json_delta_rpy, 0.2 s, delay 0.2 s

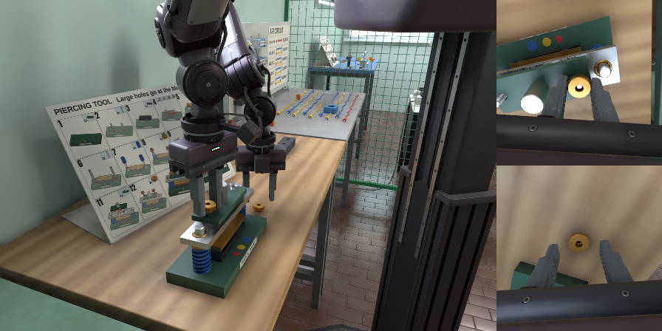R 257 -146 40, 0 0 -100, -100 9 0, 48. L 391 42 134, 0 0 -100, 77 64 0, 27. Base. Camera 422 571 427, -17 -90 -39, -98 19 0

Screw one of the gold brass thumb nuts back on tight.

{"right": {"position": {"x": 0.3, "y": 0.7, "z": -5.5}, "rotation": {"roll": 0.0, "pitch": 0.1, "yaw": -0.1}, "grip": 0.07}, "left": {"rotation": {"roll": 0.0, "pitch": 0.1, "yaw": -22.5}, "grip": 0.00}}
